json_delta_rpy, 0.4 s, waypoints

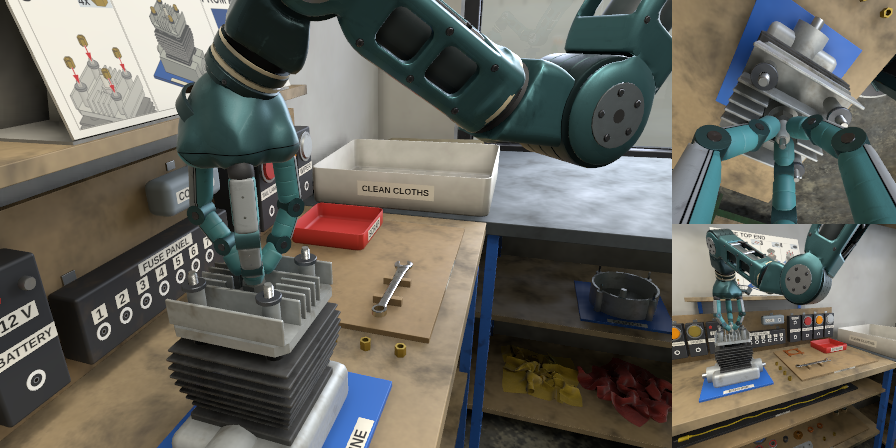R 380 377 1046, 0 0 -100, -95 -30 0, 8, tips 0 -13 153, 10 6 153, -11 6 153. Base. Camera 81 627 1231, 58 -72 -37, -79 -62 -4

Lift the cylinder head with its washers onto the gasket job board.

{"arm": {"position": {"x": 0.2, "y": 0.2, "z": 3.6}, "rotation": {"roll": 0.1, "pitch": 0.0, "yaw": -0.1}, "grip": 0.09, "thumb": {"thumb_x": 0.0, "thumb_y": 21.9, "thumb_z": -12.8}, "index": {"index_x": -24.5, "index_y": -14.7, "index_z": -19.4}, "middle": {"middle_x": 26.6, "middle_y": -15.3, "middle_z": -19.6}}, "base": {"forward": -0.1, "left": 0.0, "turn_left": 0.0}}
